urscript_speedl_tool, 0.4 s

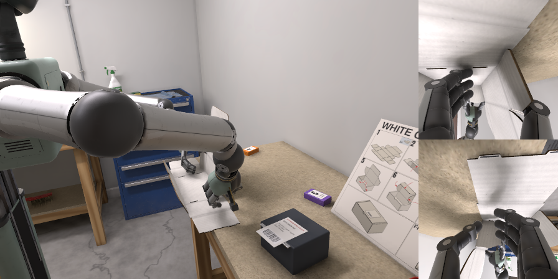R 7 455 779, -8 80 59, -96 10 -27, 21, tips 0 -20 145, 23 19 146, 0 19 147, -23 20 146. L -70 466 1052, 46 65 -61, 87 -18 46, 55, tips 0 37 145, 23 -36 146, 0 -35 147, -23 -35 147. Base. Camera 1367, -2 33 95, 100 7 0

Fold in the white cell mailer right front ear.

speedl(in_tool([0.012, 0.204, -0.047, -0.04, 0.58, 0.01]), a=5) # right
rq_move(210) # right
set_thumb([0.000, 0.000, 0.000]) # right
set_index([0.000, 0.000, 0.000]) # right
set_middle([0.000, 0.000, 0.000]) # right
set_ring([0.000, 0.000, 0.000]) # right
speedl(in_tool([0.000, -0.001, 0.000, 0.00, 0.00, 0.00]), a=5) # left
rq_move(150) # left
set_thumb([0.000, 0.000, 0.000]) # left
set_index([0.000, 0.004, 0.004]) # left
set_middle([0.000, 0.000, 0.000]) # left
set_ring([0.000, 0.000, 0.000]) # left
set_base([0.000, 0.000, 0.000])
